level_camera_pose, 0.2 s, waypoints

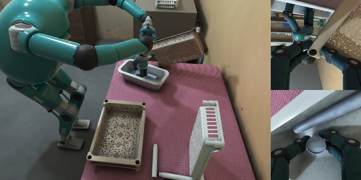R 13 694 878, -14 95 28, 56 31 -77, 14, tips 0 -18 146, 12 13 146, -12 13 146. L 71 571 981, 0 16 -99, 100 0 0, 13, tips 0 16 144, 12 -12 145, -12 -16 146. Camera 1475, 0 68 73, 100 0 0
R503674469486595528556531423014t500500500i500500500m500500500 L518643495500516401600500500013t500500500i500500500m500500500

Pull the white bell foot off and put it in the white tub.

R503673469486595528556531423041t500484499i500519501m500518501 L518642495500516401600500500000t500473485i500518492m500523490
